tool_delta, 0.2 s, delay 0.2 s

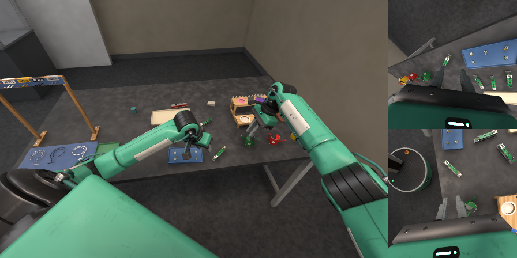R 251 560 526, -34 94 -5, -17 -1 99, 18. L 44 598 467, 33 92 22, -85 20 48, 38. Camera 724, 0 72 70, 100 0 0

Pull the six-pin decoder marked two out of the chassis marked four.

R500500500 L491475577488509532498
